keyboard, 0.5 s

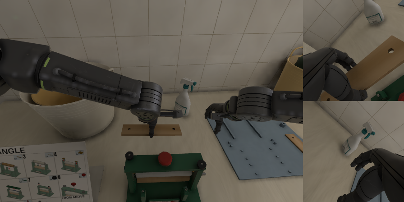R 225 383 336, -1 100 0, -2 0 100, 62, tips 12 2 104, 20 76 106, 5 76 105, -8 34 56, -18 33 50. L -2 382 311, -1 99 -14, 3 -14 -99, 47, tips 13 -10 104, 20 -70 106, 5 -70 105, -8 -36 47, -18 -35 43. Base. Camera 664, 0 63 77, 100 0 0

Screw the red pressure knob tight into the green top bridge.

L> d39 f42 w25 k10 q1 l2 x15 thumb -1 0 1
